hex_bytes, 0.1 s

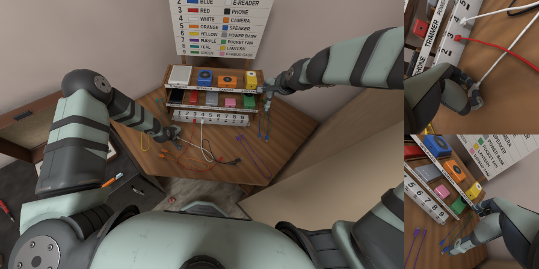R 233 383 386, 0 100 0, 10 0 100, 81, tips 13 -10 103, 18 89 104, 3 90 105, -11 90 102. L -141 678 396, -12 99 4, -41 -1 -91, 3, tips 15 -26 90, 15 -48 92, 5 -36 58, -9 -34 52. Base. Head 5 58. Camera 1477, 0 85 52, 100 0 0

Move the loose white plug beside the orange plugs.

8008008008008008000008008008008008008008008008008008008008038007FB800800800FFC800800800800800800800800800800800800800800800800800
